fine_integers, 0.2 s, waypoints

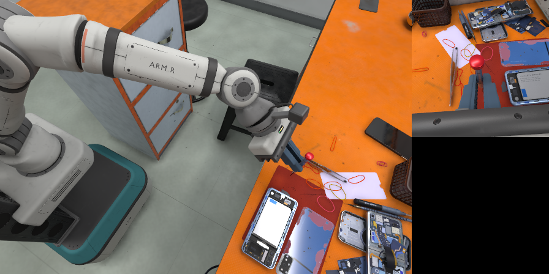R 320 -745 79, -6 -77 -64, -100 7 0, 8. Camera 78 -651 516, 41 23 -88, 48 -88 -1
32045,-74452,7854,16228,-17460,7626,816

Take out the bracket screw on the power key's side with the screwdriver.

32039,-74463,7978,16226,-17456,7622,18
